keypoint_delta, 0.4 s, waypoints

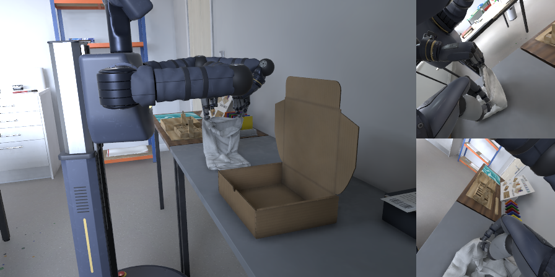R -17 254 1354, 0 100 0, -11 0 99, 0, tips 13 41 123, 16 54 124, 7 45 63, -10 43 56, -22 42 51. L 134 255 1370, 0 100 0, 96 0 28, 0, tips 16 -41 123, 17 -55 124, 7 -45 63, -11 -43 56, -22 -42 51. Base. Camera 433, -1 25 97, 100 4 0

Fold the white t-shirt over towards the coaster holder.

R502500494500500500500500500t506530485i506472485m500500500r500500500l500500500 L502500492500500500500500500t502480491i504521490m500501500r500500500l500500500 B503500513
